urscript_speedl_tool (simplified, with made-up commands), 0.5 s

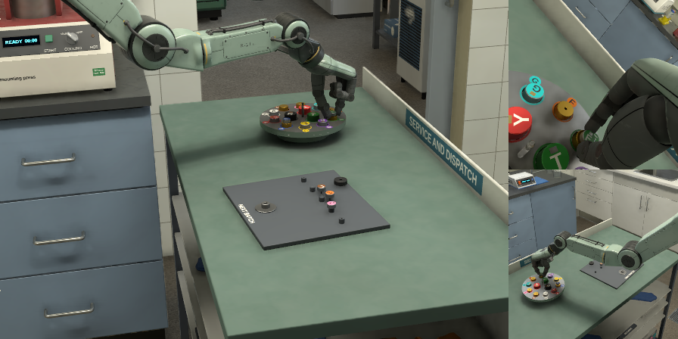R 172 690 1958, 5 100 3, 85 -6 53, 4, tips 19 39 149, 21 71 150, 8 54 76, -13 52 68. Base. Camera 1640, -1 39 92, 100 3 0

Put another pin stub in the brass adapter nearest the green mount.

speedl(in_tool([0.000, 0.001, -0.001, 0.00, 0.00, 0.00]), a=5)
rq_move(243)
set_thumb([-0.002, -0.027, 0.008])
set_index([-0.004, 0.027, 0.009])
set_middle([0.000, 0.000, 0.000])
set_ring([0.000, 0.000, 0.000])
set_base([0.000, 0.000, 0.000])
